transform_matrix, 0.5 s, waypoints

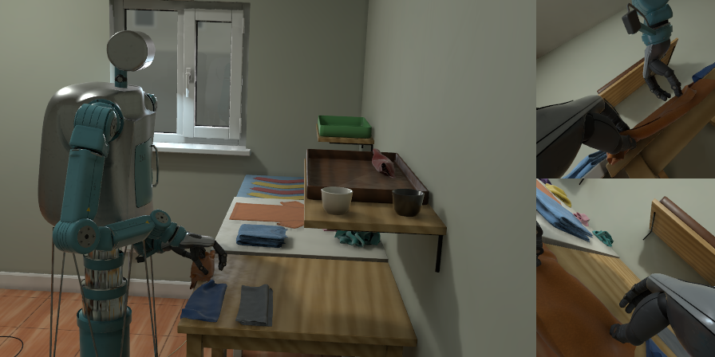R 360 -71 24, 36 7 -93, 91 19 37, 32, tips 15 24 124, 21 70 125, 4 70 125. L 296 75 9, 82 -21 -53, -51 13 -85, 0, tips 13 -39 125, 17 -52 126, 5 -51 126. Base. Camera 626 -1968 710, -5 98 -21, 100 6 4
right matrix: -0.204 0.910 0.360 0.360 0.979 0.191 0.073 -0.071 -0.002 0.368 -0.930 0.024; gripper: 0.032; thumb: 0.015 0.024 0.124; index: 0.021 0.070 0.125; middle: 0.004 0.070 0.125
left matrix: -0.248 -0.509 0.824 0.296 -0.969 0.129 -0.211 0.075 0.001 -0.851 -0.525 0.009; gripper: 0.000; thumb: 0.013 -0.039 0.125; index: 0.017 -0.052 0.126; middle: 0.005 -0.051 0.126
base: 0.000 0.000 0.000

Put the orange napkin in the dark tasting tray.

right matrix: -0.213 0.904 0.372 0.362 0.977 0.197 0.079 -0.070 -0.002 0.380 -0.925 0.031; gripper: 0.043; thumb: 0.015 0.014 0.124; index: 0.021 0.076 0.125; middle: 0.004 0.076 0.125
left matrix: -0.247 -0.509 0.824 0.297 -0.969 0.129 -0.211 0.075 0.001 -0.851 -0.526 0.009; thumb: 0.017 -0.063 0.116; index: 0.020 -0.036 0.119; middle: 0.005 -0.044 0.122
